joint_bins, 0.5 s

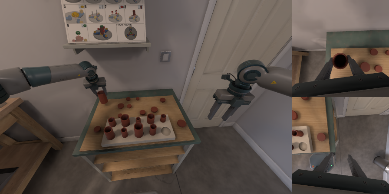R joints 101 79 -90 128 -82 97 -118, 428 -420 183, 0 0 -100, -21 -98 0, 62. L joints 100 37 -107 85 -99 68 -122, 774 271 127, 35 5 -94, 13 -99 0, 57. Torso joints 719. Base. Camera 141 -9 595, 77 -8 -64, -10 -99 0

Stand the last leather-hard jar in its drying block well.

128 128 128 128 128 128 128 123 144 112 129 174 128 146 186 110 128 128 128 128
